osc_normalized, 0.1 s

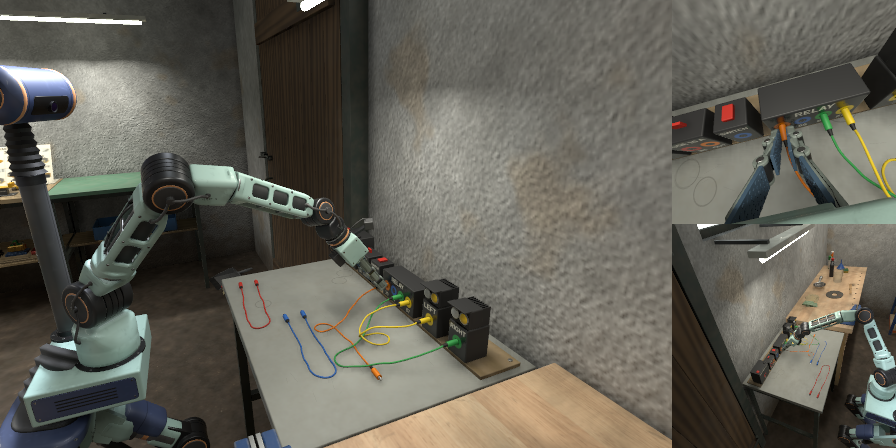R 709 -60 64, 61 2 -79, 4 -100 0, 11. Base. Camera 250 -970 559, 33 89 -30, 93 -36 -3

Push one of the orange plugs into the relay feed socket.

[-0.022, -0.003, -0.002, 0.000, 0.000, 0.000, 1.00, 0.000, 0.000, 0.000]
